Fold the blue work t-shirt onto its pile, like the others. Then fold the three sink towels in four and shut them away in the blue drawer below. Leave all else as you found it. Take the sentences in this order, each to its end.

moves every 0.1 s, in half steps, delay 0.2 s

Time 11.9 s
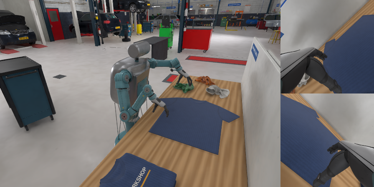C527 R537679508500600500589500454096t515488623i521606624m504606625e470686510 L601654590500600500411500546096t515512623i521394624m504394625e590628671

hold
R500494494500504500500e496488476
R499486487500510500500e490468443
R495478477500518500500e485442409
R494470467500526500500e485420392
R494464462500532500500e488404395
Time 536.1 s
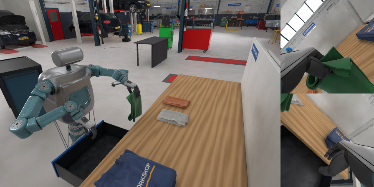C527 R418675443500600500589500454036t515521625i521572625m504573625e331643422 L490643512533593483418537543005t516465625i521445627m507445627e458630602

hold
hold
hold
hold
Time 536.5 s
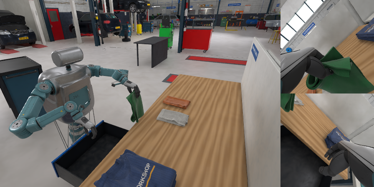C527 R418675443500600500589500454036t515521625i521572625m504573625e331643422 L490643512533593483418537543005t516465625i521445627m507445627e458630602

hold
hold
hold
hold
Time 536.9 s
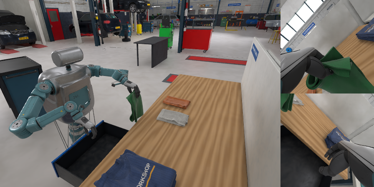C527 R418675443500600500589500454036t515521625i521572625m504573625e331643422 L490643512533593483418537543005t516465625i521445627m507445627e458630602

hold
hold
hold
hold
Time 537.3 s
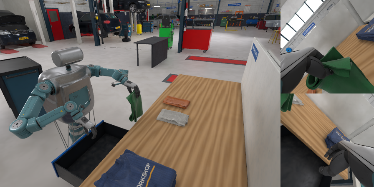C527 R418675443500600500589500454036t515521625i521572625m504573625e331643422 L490643512533593483418537543005t516465625i521445627m507445627e458630602

hold
hold
hold
hold
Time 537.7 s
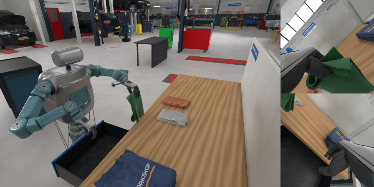C527 R418675443500600500589500454036t515521625i521572625m504573625e331643422 L490643512533593483418537543005t515465625i521445627m507445627e458630602

hold
hold
hold
hold
